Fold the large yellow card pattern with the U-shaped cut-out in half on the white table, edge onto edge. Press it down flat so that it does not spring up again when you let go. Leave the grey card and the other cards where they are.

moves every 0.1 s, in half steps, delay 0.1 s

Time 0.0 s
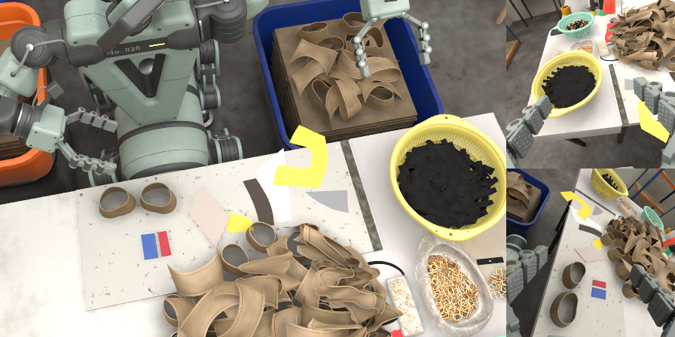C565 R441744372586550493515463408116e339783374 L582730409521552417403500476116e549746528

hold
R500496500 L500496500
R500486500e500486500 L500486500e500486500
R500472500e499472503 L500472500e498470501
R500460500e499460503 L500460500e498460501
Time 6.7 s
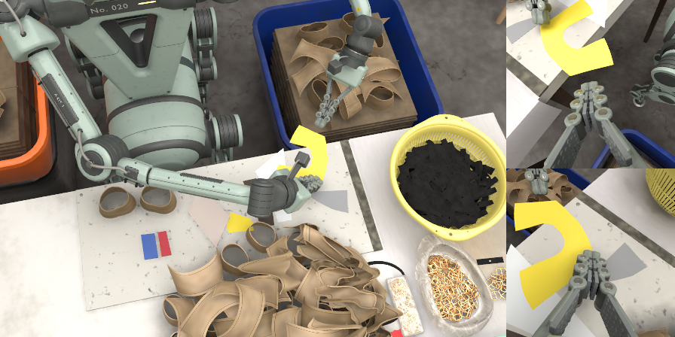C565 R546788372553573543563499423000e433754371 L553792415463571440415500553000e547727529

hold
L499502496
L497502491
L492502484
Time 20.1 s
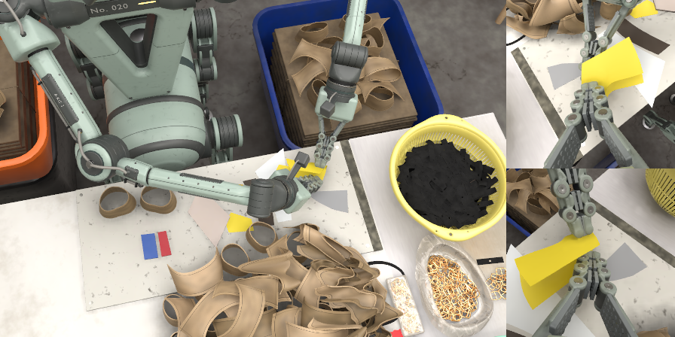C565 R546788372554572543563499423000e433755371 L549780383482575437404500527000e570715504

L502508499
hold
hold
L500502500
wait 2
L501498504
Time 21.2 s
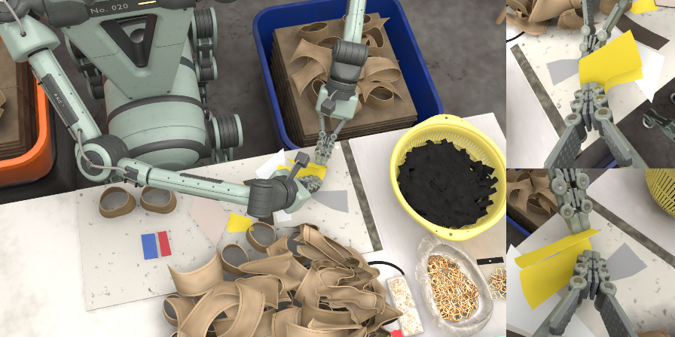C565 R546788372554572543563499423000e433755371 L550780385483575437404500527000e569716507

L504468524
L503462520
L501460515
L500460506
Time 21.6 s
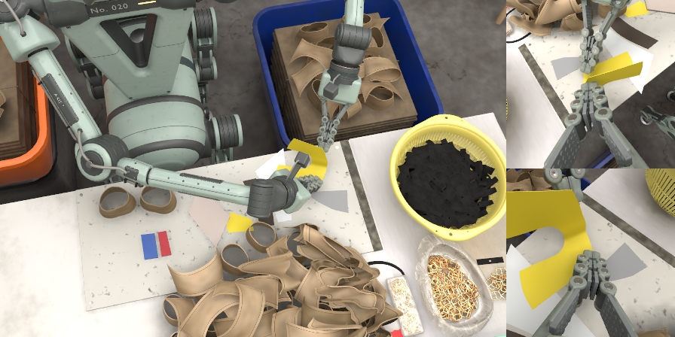C565 R546788372554572543563499423000e433755371 L550771391483575437404500527000e563715515

L499464498e498512501
L495476485e511506490
L491490474e521500474
L493506473
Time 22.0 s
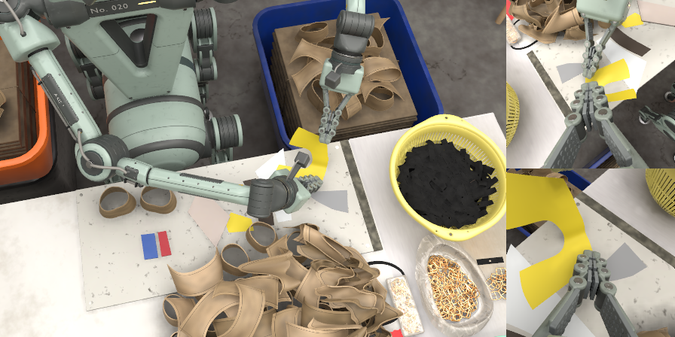C565 R546788372554572543563499423000e433755371 L550765390482575437404500527000e563716514

L497518478
L501530489
L504540501
L508542510
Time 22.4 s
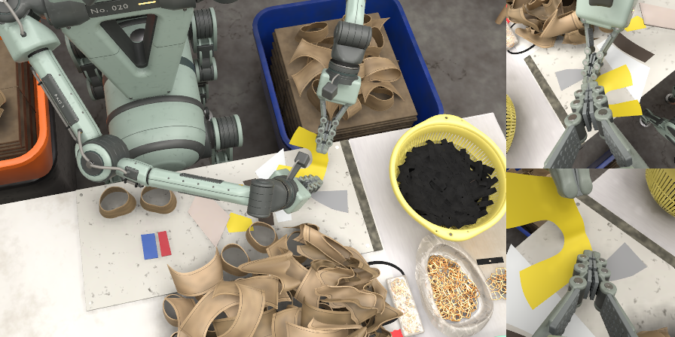C565 R546788372554572543563499423000e433755371 L548768386482576437404500527000e567716509

L510540516
L510538516
L509536514
L505534509e499502503
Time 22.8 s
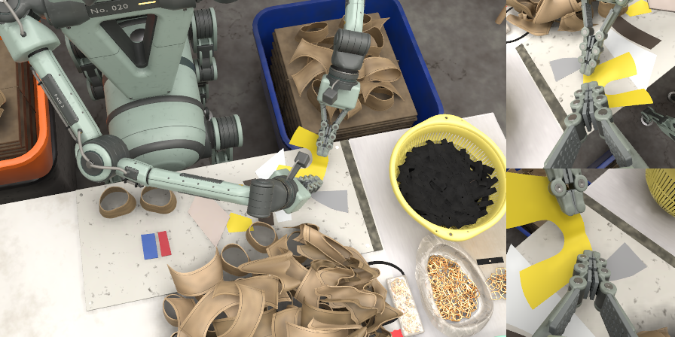C565 R546788372554572543563499423000e433755371 L550777388482575437404500527000e566714511

L504532505e501508497
L504528499e506504492
L500524494
L499520492
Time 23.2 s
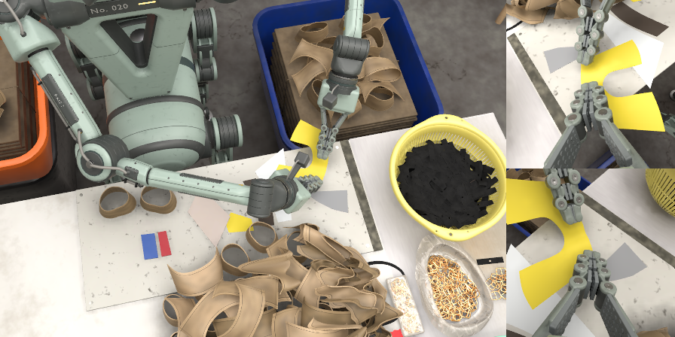C565 R546788372554572543563499423000e433755371 L551784390482575437404500527000e566715510

L500518494
L500516494
L499514492
L499506496
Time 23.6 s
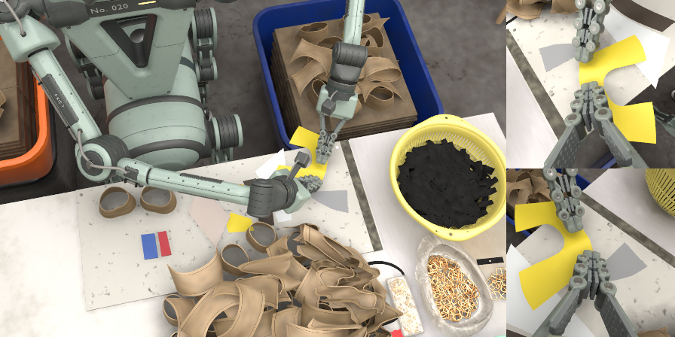C565 R546788372554572543563499423000e433755371 L551788388482575437404500527000e568715507

L501502502
L503492508
L505482513
L506472523
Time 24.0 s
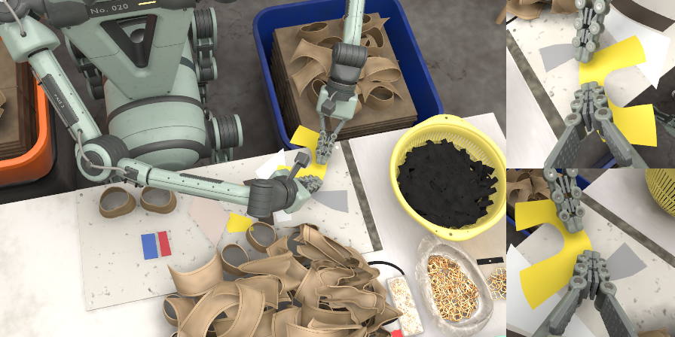C565 R546788372554572543563499423000e433755371 L551786389482575437404500527000e567714510

L507464532
L508464535
L511468538e460504543
L512474540e457506547
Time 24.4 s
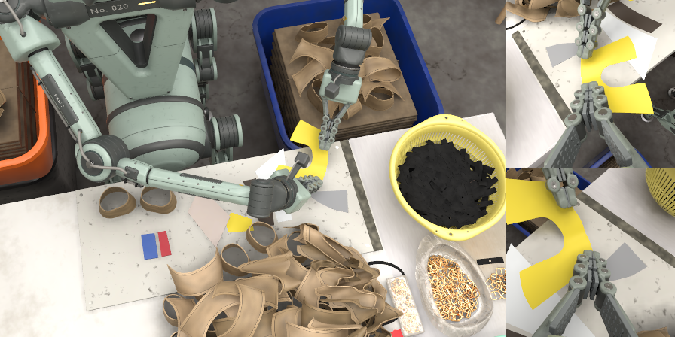C565 R546788372554572543563499423000e433755371 L553779396483576437404500527000e558714520

L511482543e457504540
L511498543e459504535
L509510539e465504527
L507520525
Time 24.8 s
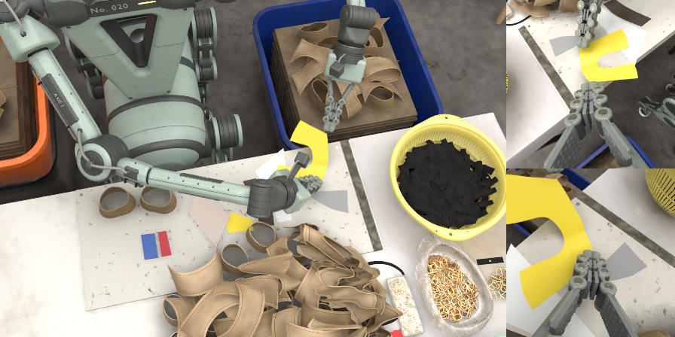C565 R546788372554572543563499423000e433755371 L555776405483575437404500527000e551714526

L504524511
L503522503
L502514499
L500508500
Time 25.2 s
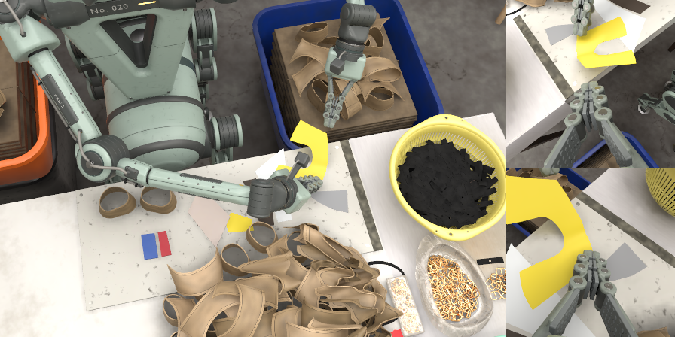C565 R546788372554572543563499423000e433755371 L556780409482575437404500527000e548715529

L500504500
hold
hold
R500502500 L500504500
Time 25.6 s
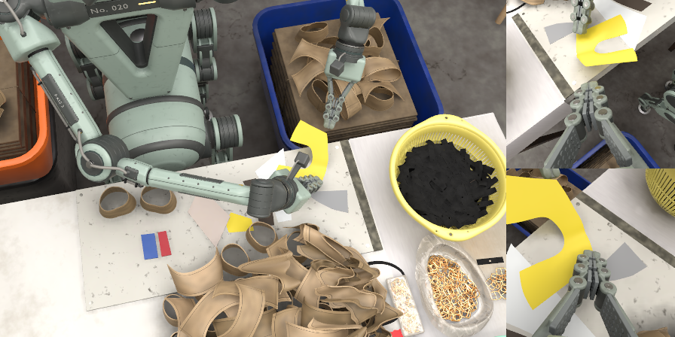C565 R546788372554572543563499423000e433755371 L556781409482575437404500527000e549715528

R501494502 L500508500
R503486509 L499510498
R507480521 L498512494
R510486530 L497514492
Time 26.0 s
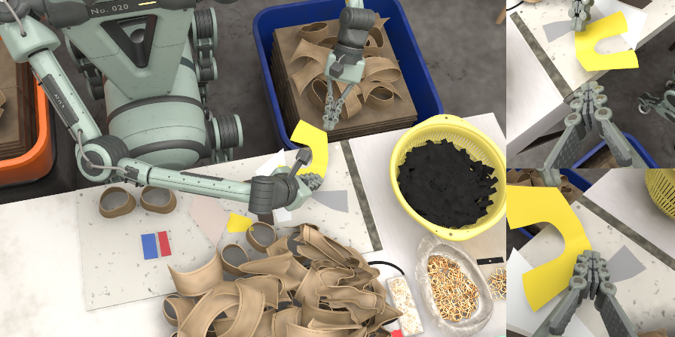C565 R546786373553573543563500423000e433754371 L556783408482575437404500527000e549715528

R512492534 L497514492
R512498534 L497510491
R510504530 L496508489
R506508523 L497506491
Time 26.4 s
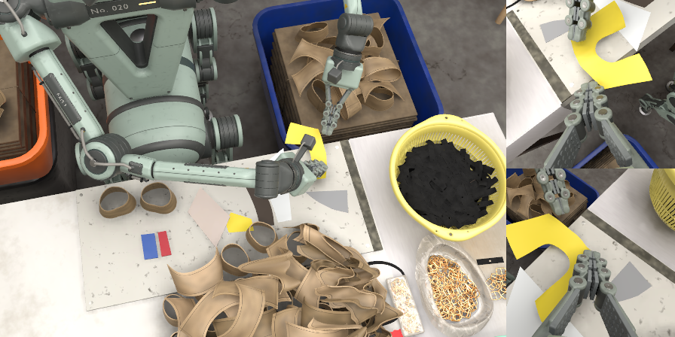C565 R549784381553573543563499423000e434754372 L555785406482575437404500527000e552714526

R502512512 L497502492
R501514504
R500516500
R500516500
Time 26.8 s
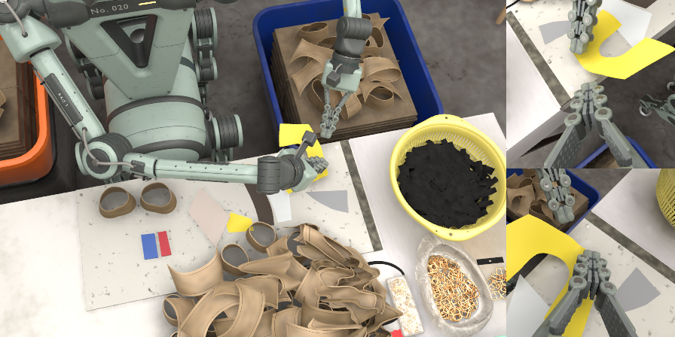C565 R549787383553573543563500423000e435756373 L554786405482575437404500527000e554714524

R500514500
hold
hold
hold
hold
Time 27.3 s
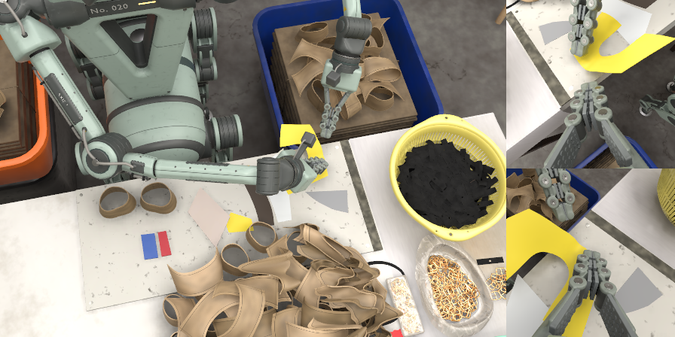C565 R550788383554572543563499423000e434757374 L554786405482575437404500527000e554714524

hold
L501500502499504498518e496512506
L503500503496508493500e491512510
L506498504492512488500
L504494507488518485500
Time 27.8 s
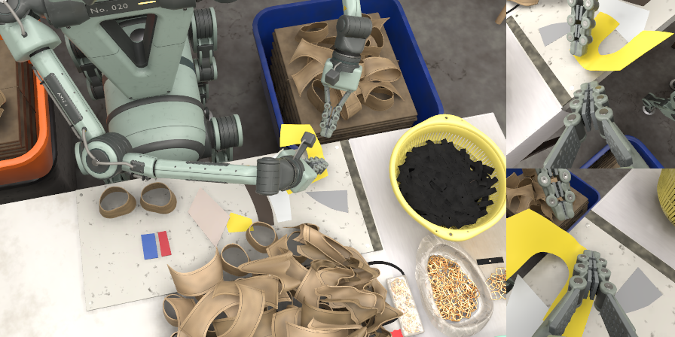C565 R550788383554572543563499423000e434756374 L555785405483575436405504531004e553716525

L505494509487524481500
L505494509487526479500
L505494509487526479500
L503494508487526479500e475532515
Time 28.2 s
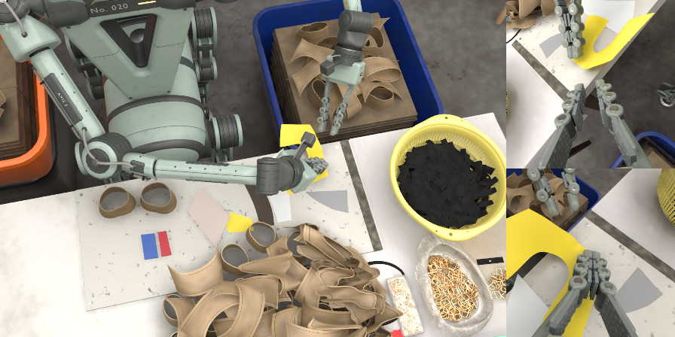C565 R550788383554572543563499423000e434756374 L556784407481570431414522546018e548719529

L502494506487526479500e477536512
L503492503486526477500
L501494502486524477500e486514507
L501494502487524479500e493500504
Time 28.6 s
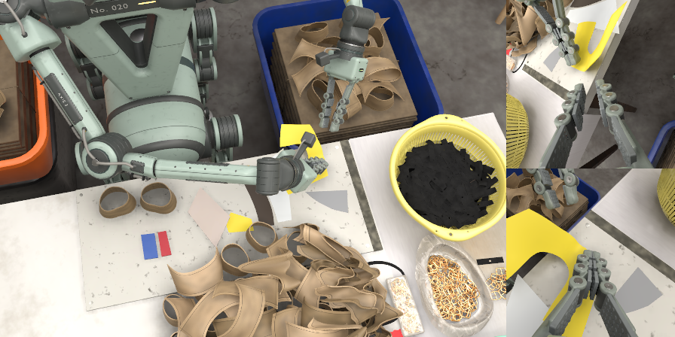C565 R550788383554572543563499423000e434757374 L556782409479566428430541558018e543726532

L498492501487526481500e498494505
L497492499487526479500e500498500
L496492499487524479500e496504501
L494492500485524482500e493508504
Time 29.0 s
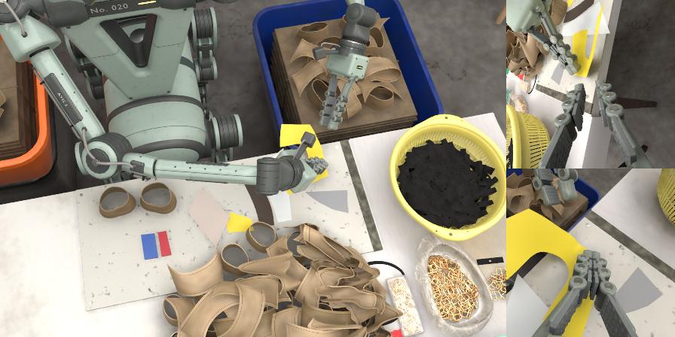C565 R550788383554572543563499423000e434757374 L555780409474561425452559565018e541726533

L493492498485524480500e498502501
L493494498487524479500e503498497
L490496497487524479500e505496496
L490498497487524481500e503508497
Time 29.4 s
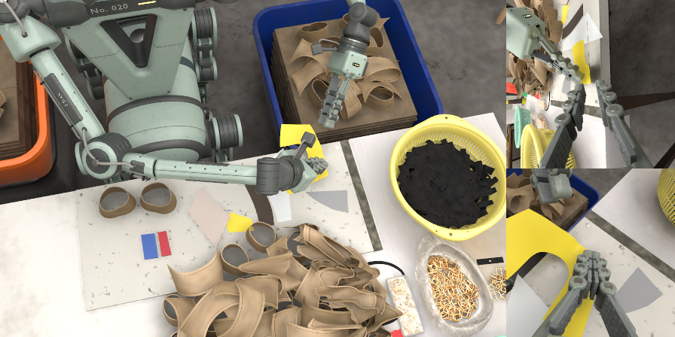C565 R550788383554572543563499423000e434757374 L554778408470557424472571564018e541727533

L491502492494516487500
L492506488498508494500
L490512482
L490516476502500499500
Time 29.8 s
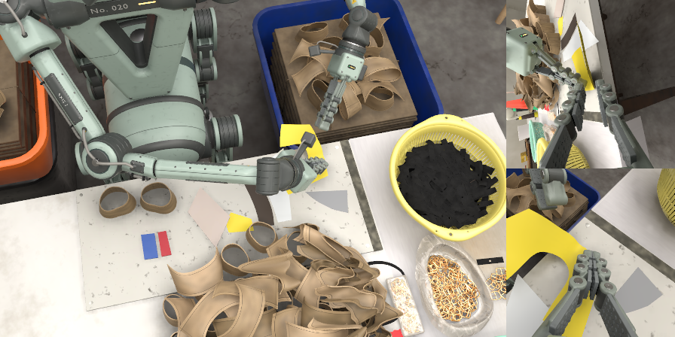C565 R550788383554572543563499423000e434757374 L551779407467556424485576563018e543728532

L492514477507500502500
L493512479510500503500
L493510481510500503500
L494508483510500503500
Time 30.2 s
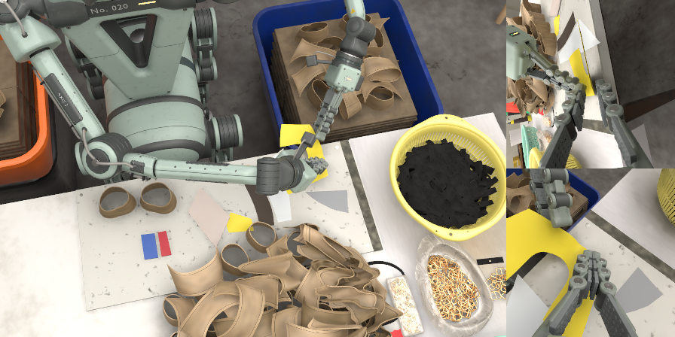C565 R550788383554572543563499423000e434757374 L549782401465560428484572568018e551724526

L496508482511500502500
L497508484511498502500
L497506486509498501500
L499504490504500501500
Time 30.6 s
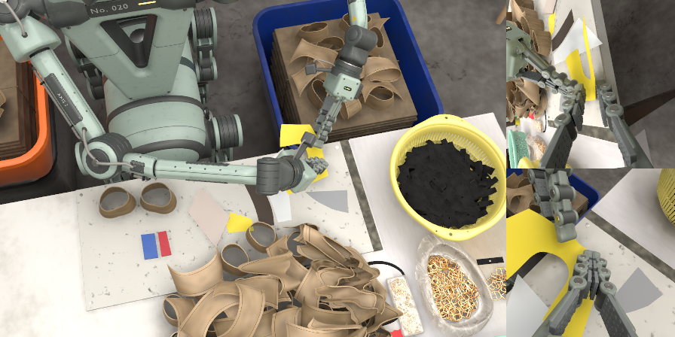C565 R550788383554572543563499423000e434757374 L548783398465565433482566573018e558720520

L498504494504500501500
L499502498
hold
hold
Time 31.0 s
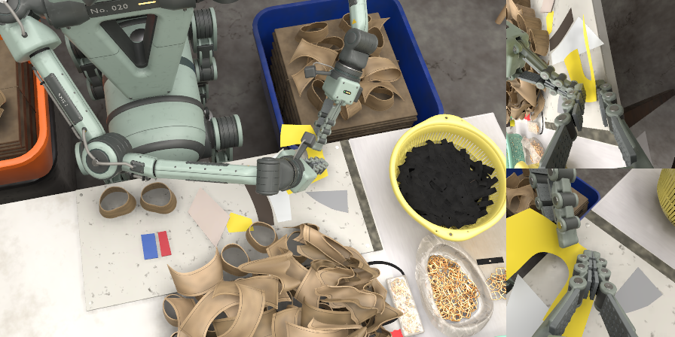C565 R550788383554572543563499423000e434757374 L548784397465566434482564574018e559719519

L501504497
L502506495501500502482
L502504495
hold
hold
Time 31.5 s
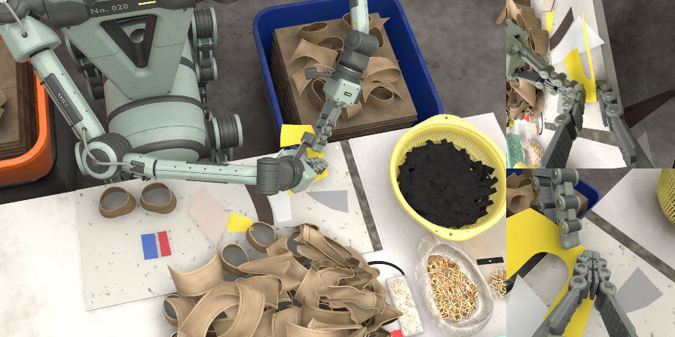C565 R550788383554572543563499423000e434757374 L548784396464566434482564574018e560719518

hold
hold
hold
R500502500
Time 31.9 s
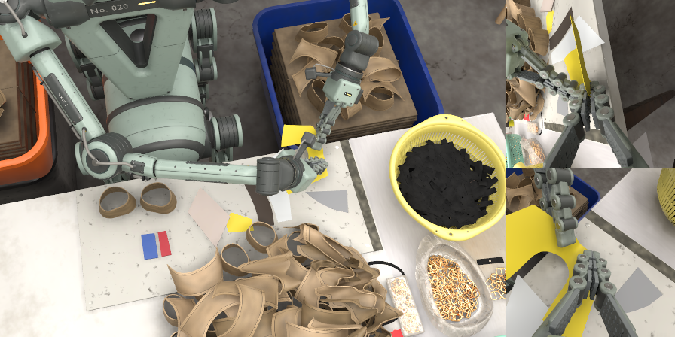C565 R550788383554572543563499423000e434757374 L548784396464566434482564574001e560719518

R500492500
R500476500501500502500
R497460499e505488496
R490458489 L500500500504500501500
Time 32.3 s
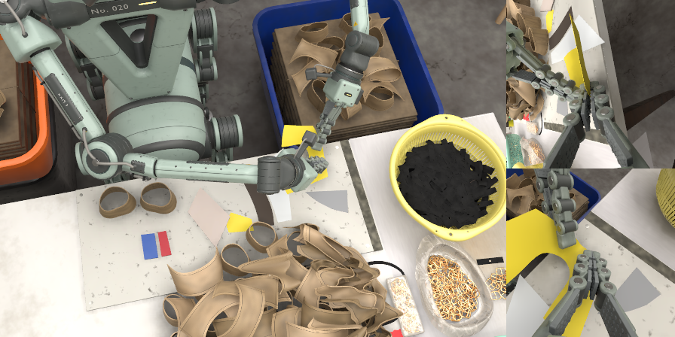C565 R549785383553573543563500423000e435755373 L548785396464566434482564575001e560719518

R482460479 L500502500509500501500
R476468468 L500504500514502504500
R473476465 L500506500518504504500
R472482461 L501506496523506505500
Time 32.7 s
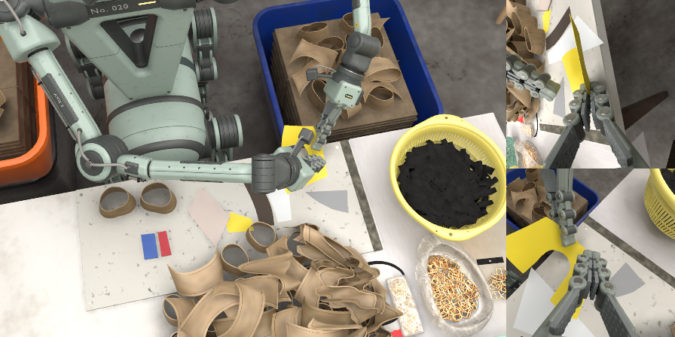C565 R545776378553573543563500422000e431752369 L548785396462571440481557580001e564717513

R469488460 L502504495527508505500
R469490460 L504504492529512505500
R472494461 L505504490529516505500
R478496465 L506502487529518505500
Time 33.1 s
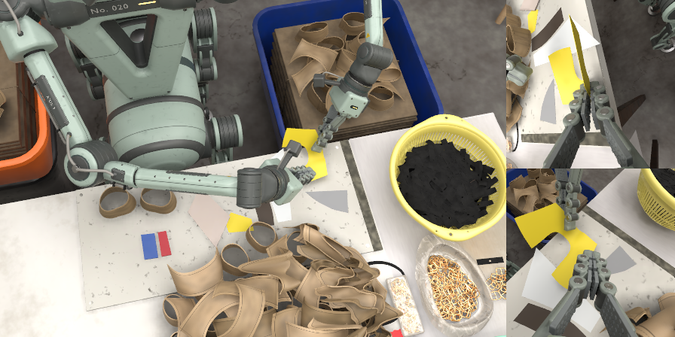C565 R538773369553573543563500423000e426751365 L549786395456580459486539591001e572715500

R481496470 L506500485528518503500
R485498482 L504500486528520501500
R490500489 L504500486530520500500
L506500485529520498500
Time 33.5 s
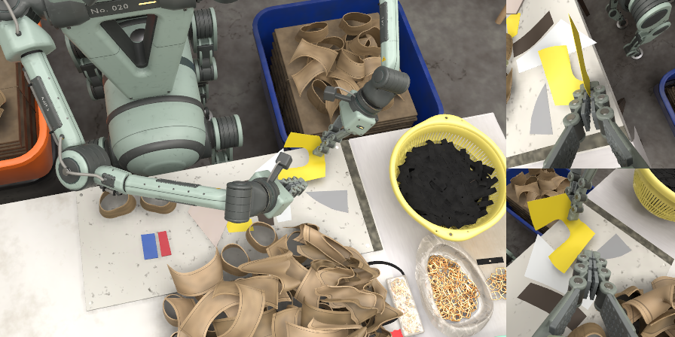C565 R534772364553573543563500423000e424750364 L550785392450585481498521598001e578716487

L503502484528520497500
L504502486528518497500
L502502487530518496500
L500502487530514494500
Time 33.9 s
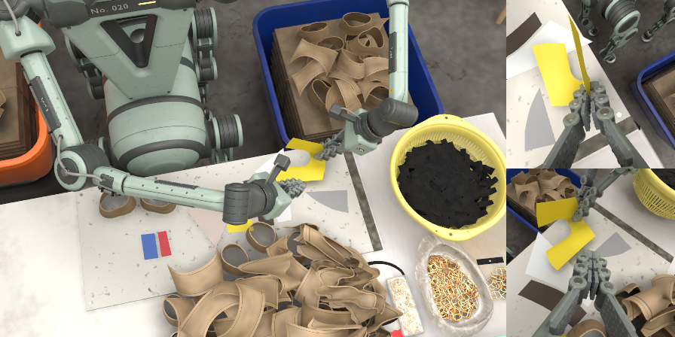C565 R534772363553573543563500423000e424750364 L551785389451586512515495599001e582718463

L501504489530510494500e501498422
L501504491532506493500e497496423
L499502490532504493500
L497502492529502492500
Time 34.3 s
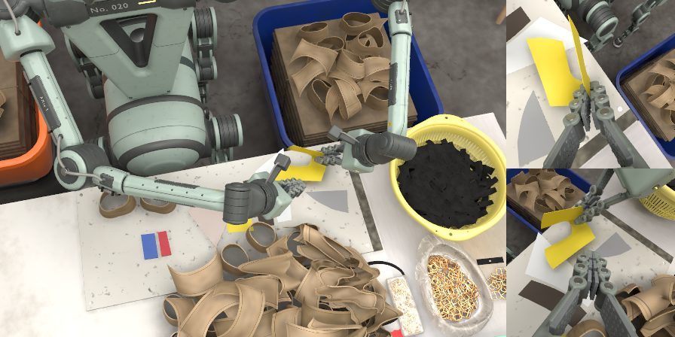C565 R534773363553573543563500423000e424750364 L551786386456583536521471593001e582718446

L498502494527500493500
L499500496521500495500
L499498496514500497500
L499494496509500497500
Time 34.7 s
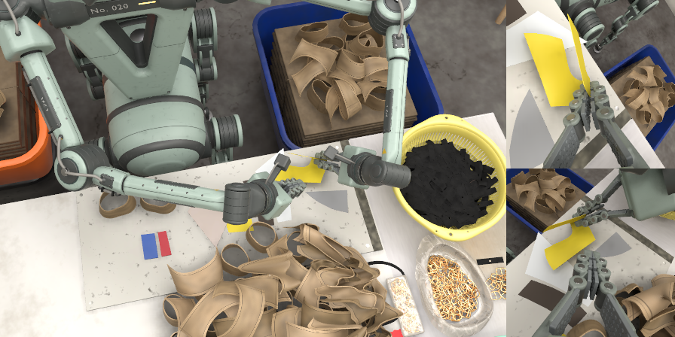C565 R534772363553573543563500423000e424750364 L550786385460577550520454587001e580718437

L499494496
L501496496502500499500
L499498498
hold
